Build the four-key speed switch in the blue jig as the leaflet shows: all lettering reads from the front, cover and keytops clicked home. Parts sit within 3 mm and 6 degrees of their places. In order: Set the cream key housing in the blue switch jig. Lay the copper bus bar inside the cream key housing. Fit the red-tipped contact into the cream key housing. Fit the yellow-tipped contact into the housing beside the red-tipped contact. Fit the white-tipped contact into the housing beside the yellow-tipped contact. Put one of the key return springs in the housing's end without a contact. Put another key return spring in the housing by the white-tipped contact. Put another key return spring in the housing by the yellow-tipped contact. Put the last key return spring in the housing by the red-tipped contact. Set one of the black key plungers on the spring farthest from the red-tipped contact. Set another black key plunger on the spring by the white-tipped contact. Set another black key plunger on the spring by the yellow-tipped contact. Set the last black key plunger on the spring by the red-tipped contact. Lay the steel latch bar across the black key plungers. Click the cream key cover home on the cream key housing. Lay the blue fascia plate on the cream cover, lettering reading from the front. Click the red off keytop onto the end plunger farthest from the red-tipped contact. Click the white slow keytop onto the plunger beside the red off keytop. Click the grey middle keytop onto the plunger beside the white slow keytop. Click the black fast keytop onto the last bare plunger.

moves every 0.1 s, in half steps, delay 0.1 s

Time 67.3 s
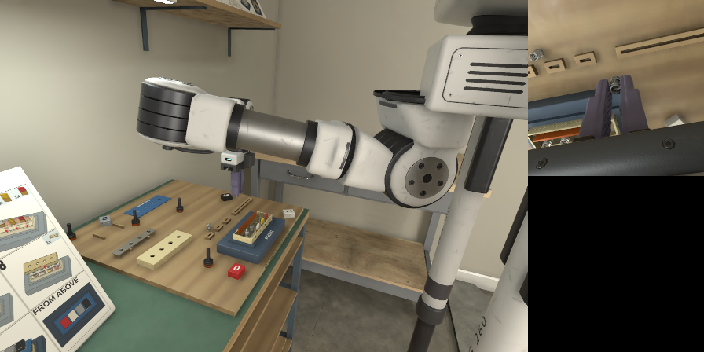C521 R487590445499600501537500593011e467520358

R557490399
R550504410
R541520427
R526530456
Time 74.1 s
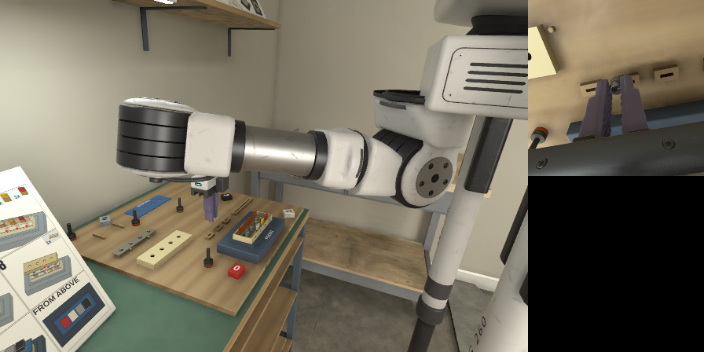C521 R471597430499600500537500593011e469523342

R598456503
R609470504e499484521
R608478505
R592498505
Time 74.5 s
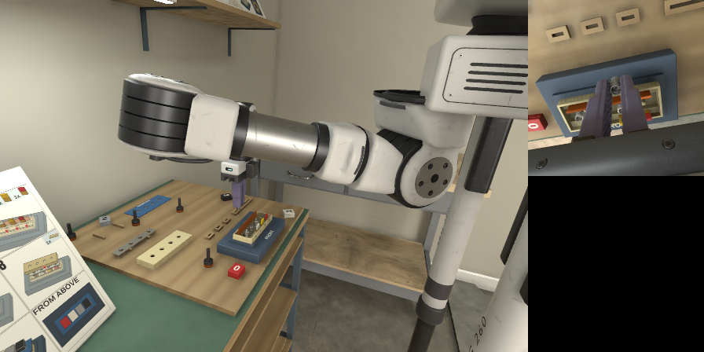C521 R492590431499600500537500593011e469518346

R569518503
R538528500
R514526501
R500518500
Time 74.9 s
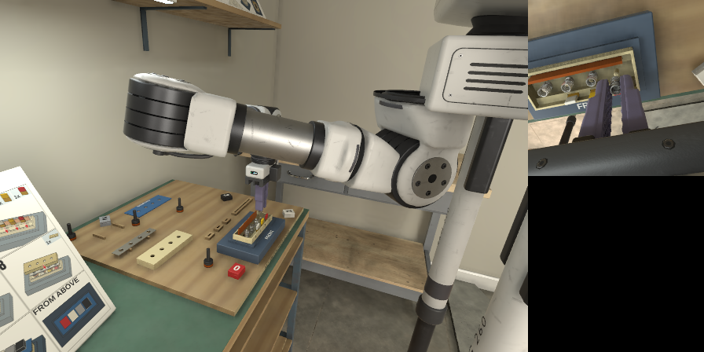C521 R501594432499600500537500593011e468519350

R500512500
hold
hold
hold
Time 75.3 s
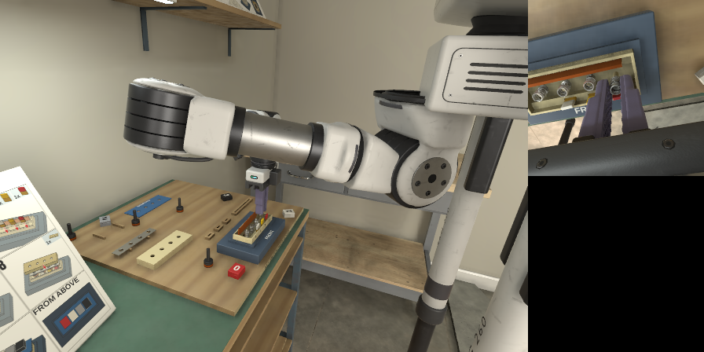C521 R501595432499600500537500593011e468520350

R500504500
R500508500
R500510500
R500512500
R500516500
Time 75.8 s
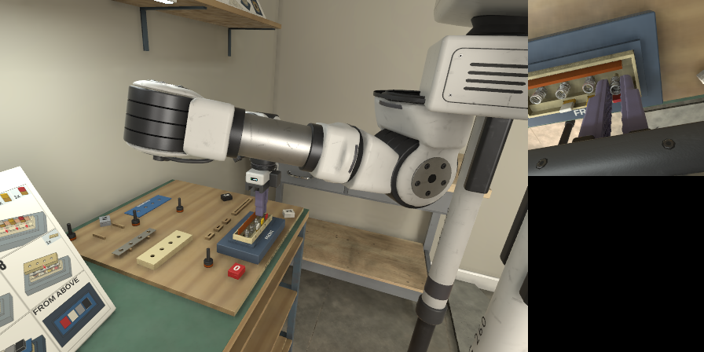C521 R501597432499600500537500593011e468521351

R500520500
R500516500
hold
hold
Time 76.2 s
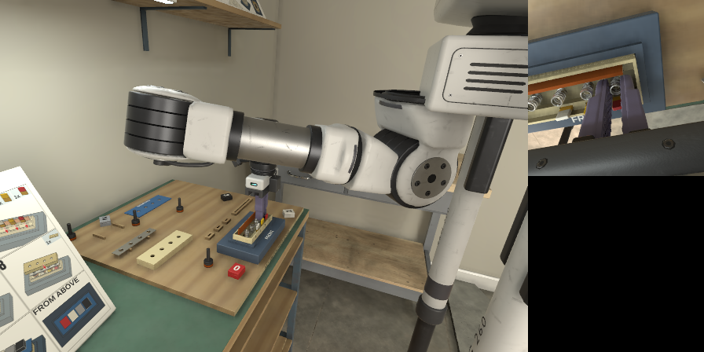C521 R501600432499600500537500593011e467522351

R500502500500500500506
hold
hold
hold
hold
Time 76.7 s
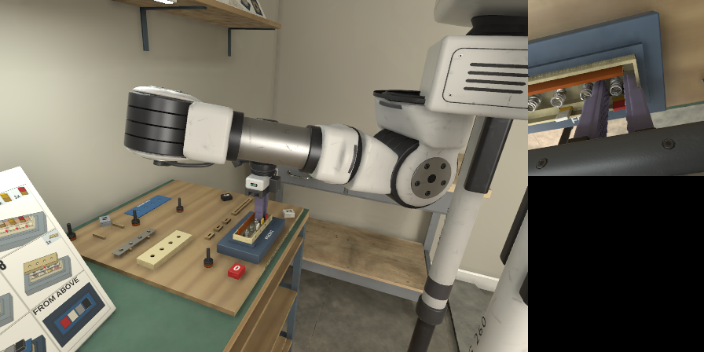C521 R501600432499600500537500593017e467523351

hold
R498484501
R496468498
R481456477
R465458451500500500505
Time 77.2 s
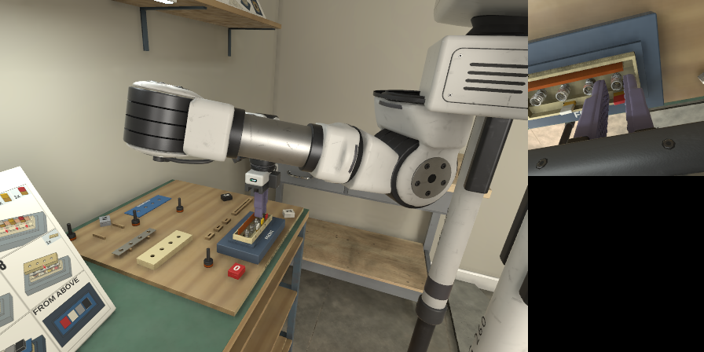C521 R500595430499600500537500593017e468520348

R446470428
R437486417
R433496412
R433498412
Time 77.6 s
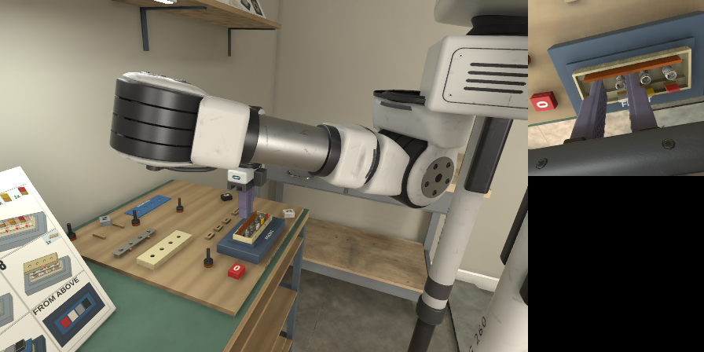C521 R488591414499600500537500593022e474518327

R433500412
R435502414
R443508425
R456514440
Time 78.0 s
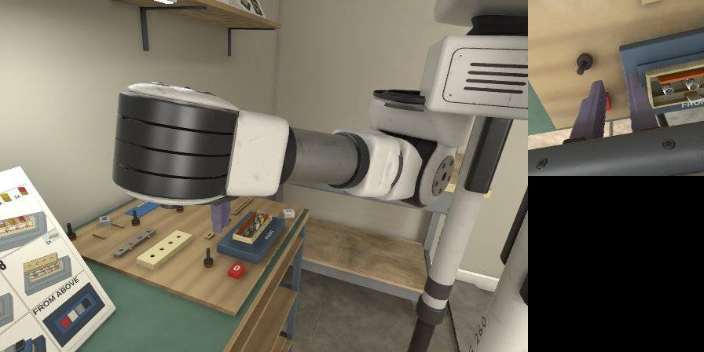C521 R477591399499600500537500593022e482518312

R474518465
R487520485
R497516497
R500510500
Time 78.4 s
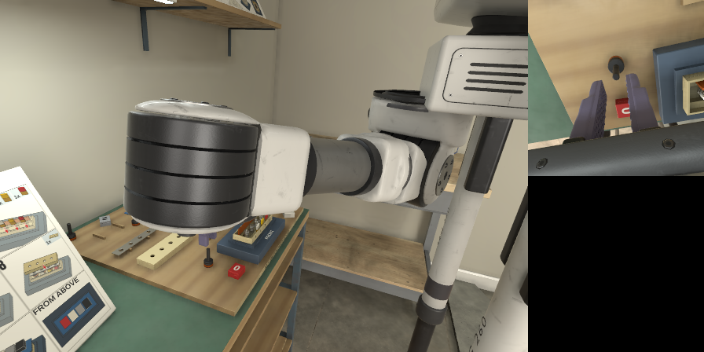C521 R472595392499600500537501593022e487521305

hold
hold
hold
R500508500
R500518500
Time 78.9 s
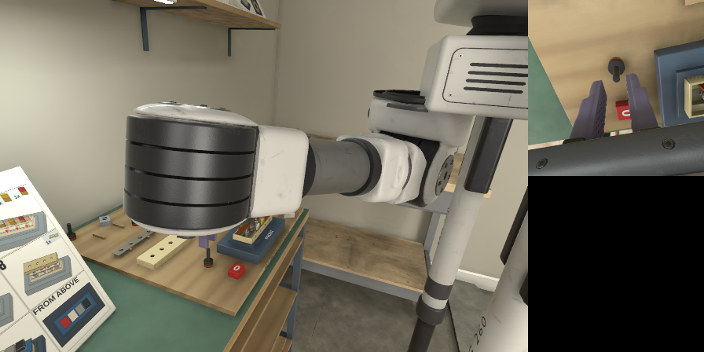C521 R472596392499600500537501593022e486521305

R500528500
R500532500
R500526500
R500518500
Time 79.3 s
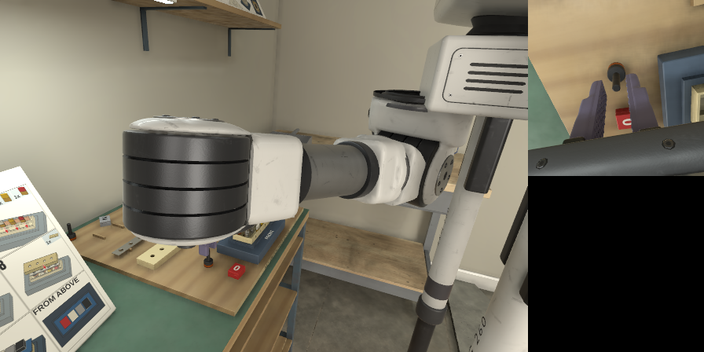C521 R472601392499600500537501593022e485524305

hold
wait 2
R500500500500500500485
R500502500
hold
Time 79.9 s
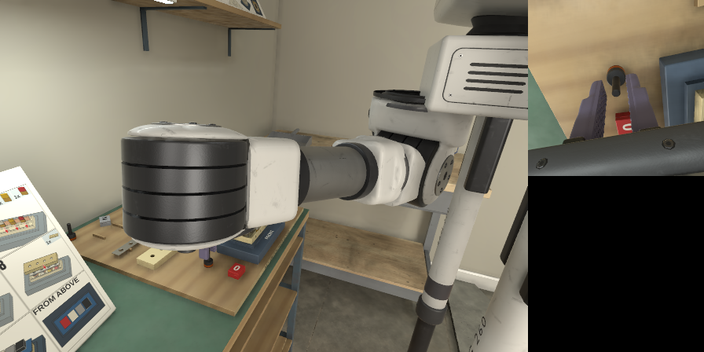C521 R472602392499600500537501593021e485524305

hold
hold
hold
R500500500500500500497
hold
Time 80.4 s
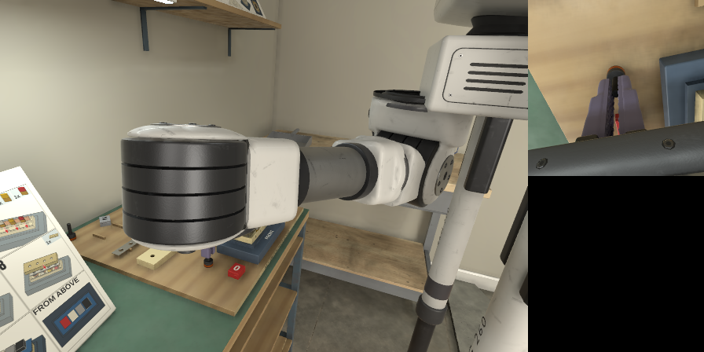C521 R472603392499600500537501593007e485524305

hold
R501482502
R505460503
R515432516
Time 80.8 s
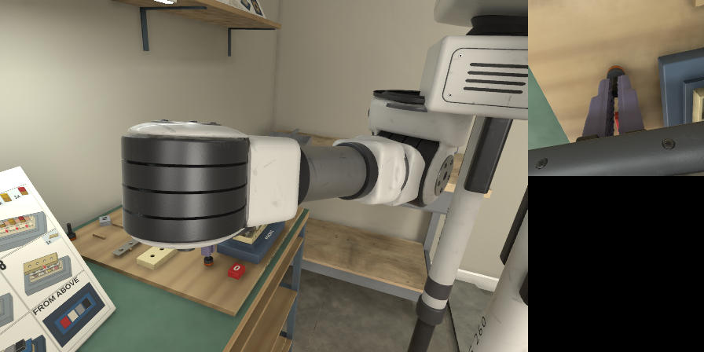C521 R473599392499600500537501593006e486522305

R531418531
R550424555
R566440568
R568462571
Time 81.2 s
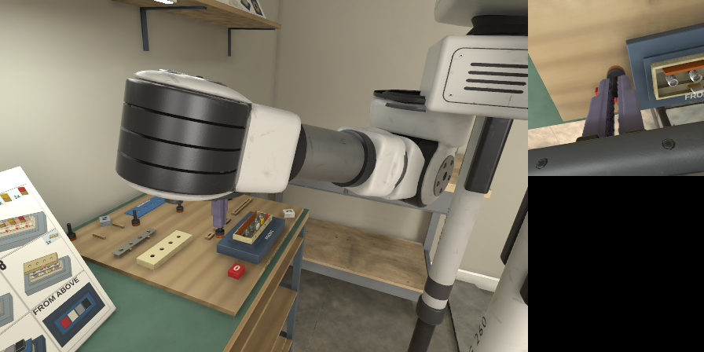C521 R482584402499600500537501593006e482514313

R561478561
R540498542
R521512522
R506518508
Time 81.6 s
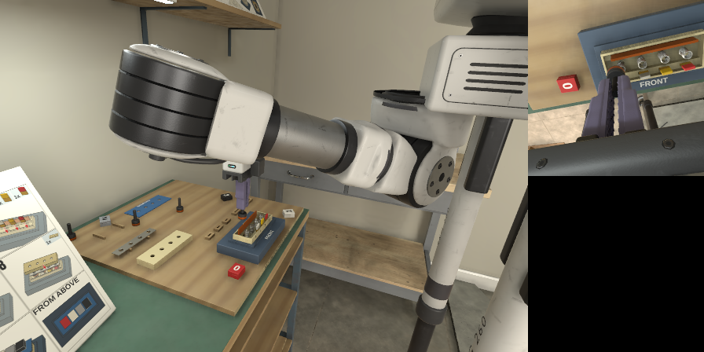C521 R491583411499600500537501593006e477512324

R501512502
hold
hold
hold
R509516495
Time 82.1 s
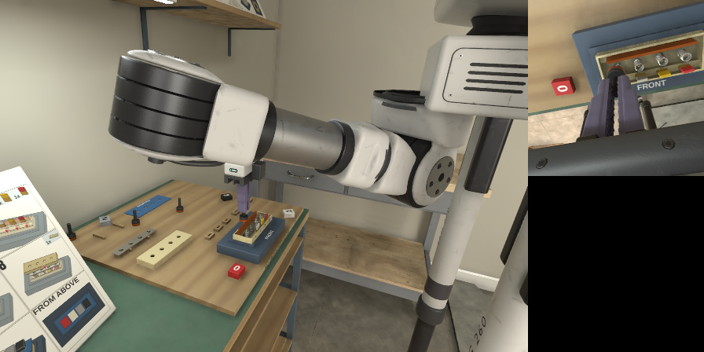C521 R491584412499600500537500593006e477513324

R515528493
R513530494
R506520498
R502516499
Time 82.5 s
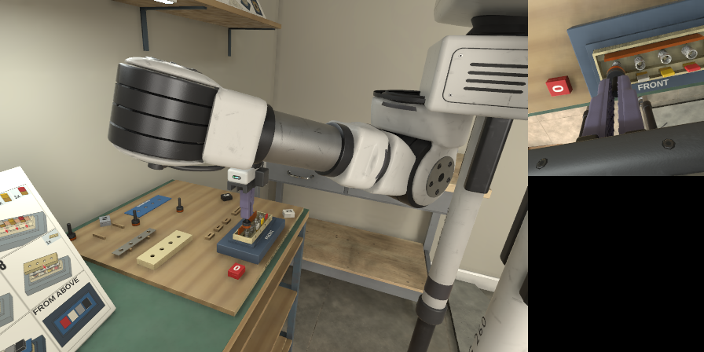C521 R493589411499600500537500593006e476515324

R500514500
R498516501
R498516501
R500512500
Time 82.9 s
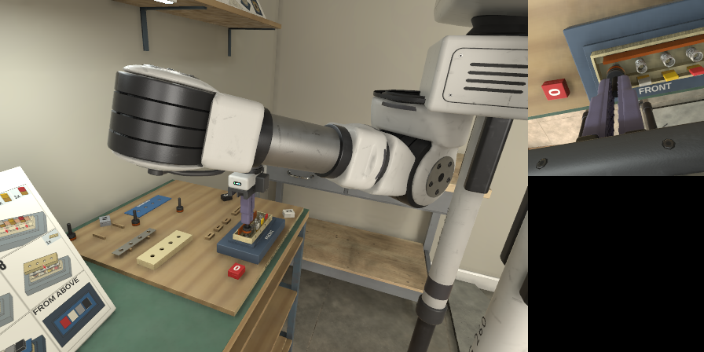C521 R493592411499600500537500593006e476516324

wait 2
R500502500
hold
R500502500500500500509
hold
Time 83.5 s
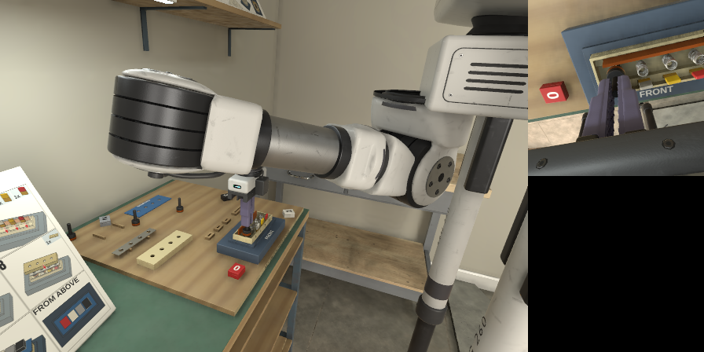C521 R493593411499600500537500593006e476517324

hold
hold
hold
hold
R500482500
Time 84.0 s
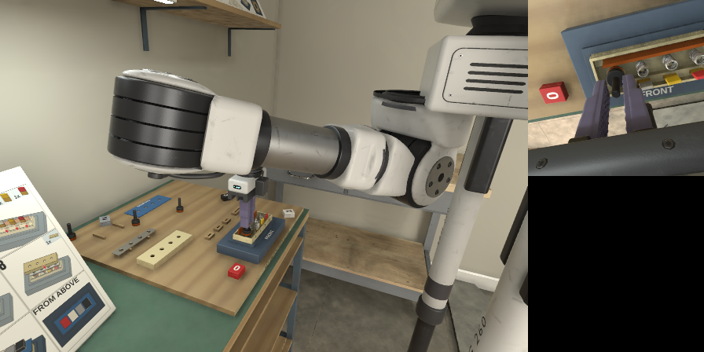C521 R493593411499600500537500593015e475517324

R497466503
R485450513
R468450527
R444468548
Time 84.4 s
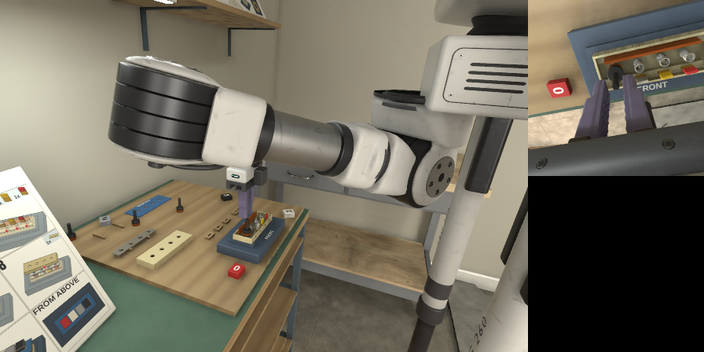C521 R490585413499600500537500593015e476513325

R427494565500500500507
R416510571
R414512575
R414512575
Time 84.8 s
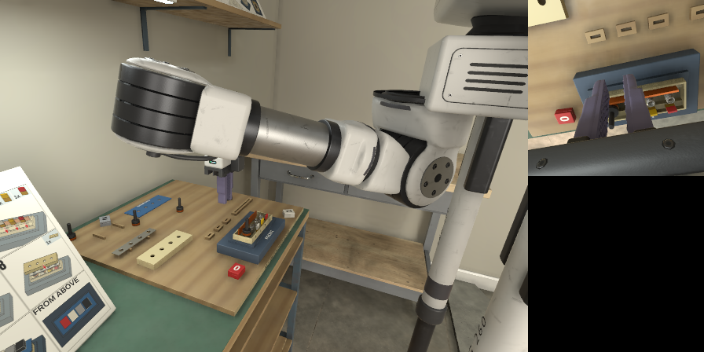C521 R474584426500600500537500593022e471515337

R414512575
R415512573
R416512574
R414514575
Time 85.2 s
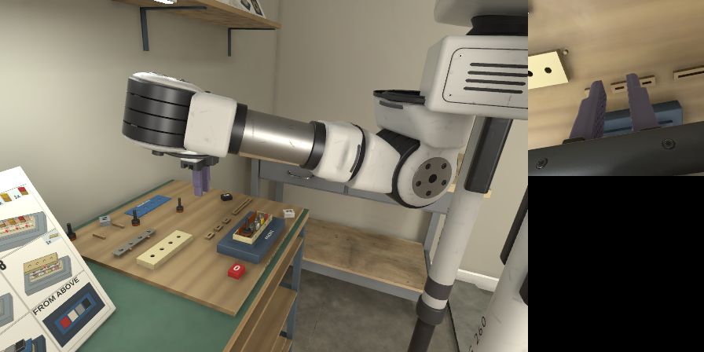C521 R457586441500600500537500593022e468520353

R416516574
R429524561
R444532546
R468532527
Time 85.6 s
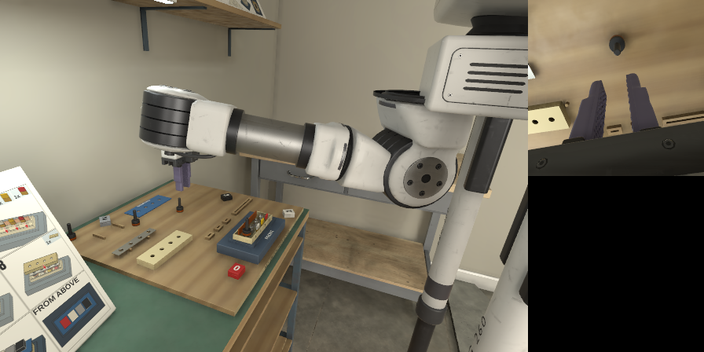C521 R442591453500600500537500593022e467525367

R486526511
R497518503
R500510500
R500504500
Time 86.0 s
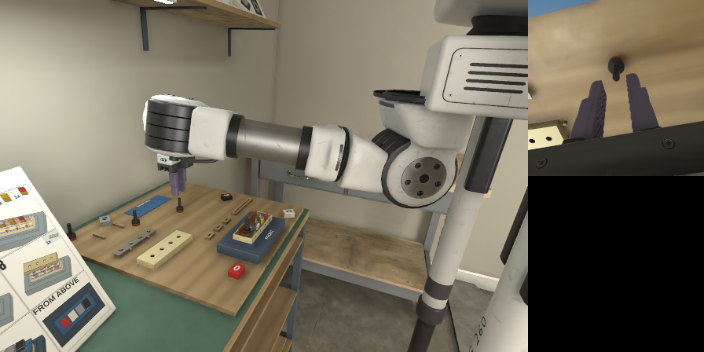C521 R441595455500600500537500593022e467527369

hold
hold
R500508500
R500518500
R500528500
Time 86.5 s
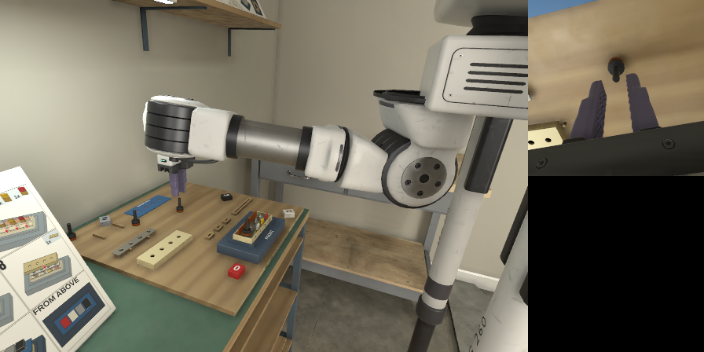C521 R441596455500600500537500593022e467528369

R499532498
R499528498
R500518500
hold
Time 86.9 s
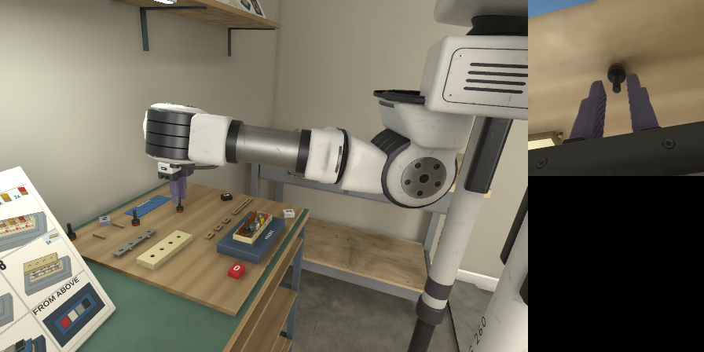C521 R440602454500600500537500593022e466531370

R500502500
R500500500500500500484
hold
R500500500
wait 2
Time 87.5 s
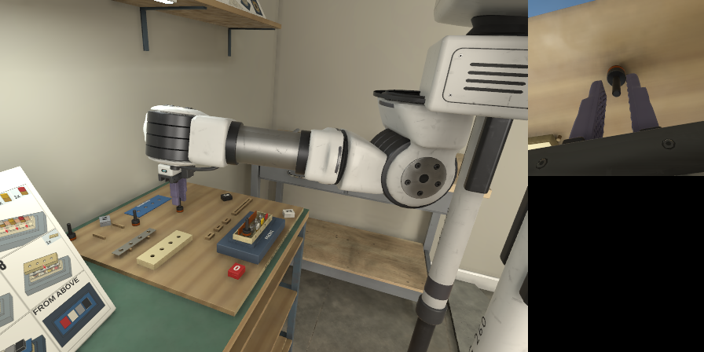C521 R440602455500600500537500593017e466531370

hold
hold
hold
R502482499
